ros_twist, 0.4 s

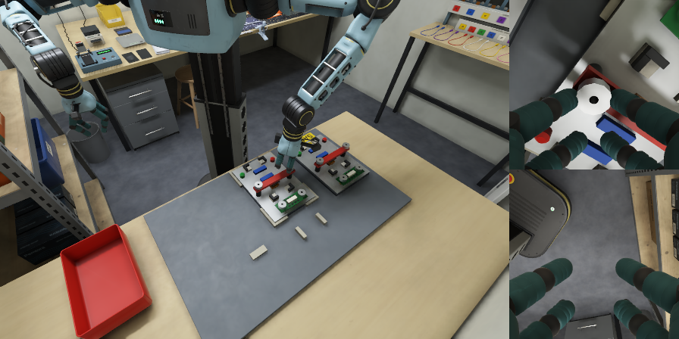R 324 -256 192, -7 -6 -100, 61 -79 0, 31, tips 19 -23 131, 19 24 131, -19 24 131, -19 -23 131. L 224 363 86, 0 -8 -100, 100 -4 0, 20, tips 19 18 131, 19 -18 131, -19 -13 129, -19 13 129. Base. Camera 810 428 716, -64 -19 -75, -27 96 -1

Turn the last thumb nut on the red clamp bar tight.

right_twist: {linear: {x: 0.000, y: 0.000, z: 0.000}, angular: {x: 0.00, y: 0.00, z: 0.00}}
right_gripper: {position: 0.031}
right_thumb: {thumb_x: 0.000, thumb_y: 0.000, thumb_z: 0.000}
right_index: {index_x: 0.000, index_y: 0.000, index_z: 0.000}
right_middle: {middle_x: 0.000, middle_y: 0.000, middle_z: 0.000}
right_ring: {ring_x: 0.000, ring_y: 0.000, ring_z: 0.000}
left_twist: {linear: {x: -0.029, y: 0.026, z: 0.001}, angular: {x: 0.00, y: 0.00, z: -2.17}}
left_gripper: {position: 0.004}
left_thumb: {thumb_x: 0.000, thumb_y: -0.004, thumb_z: -0.001}
left_index: {index_x: 0.000, index_y: 0.004, index_z: -0.001}
left_middle: {middle_x: 0.000, middle_y: 0.003, middle_z: -0.001}
left_ring: {ring_x: 0.000, ring_y: -0.003, ring_z: -0.001}
cmd_vel: {linear: {x: 0.000, y: 0.000}, angular: {z: 0.000}}
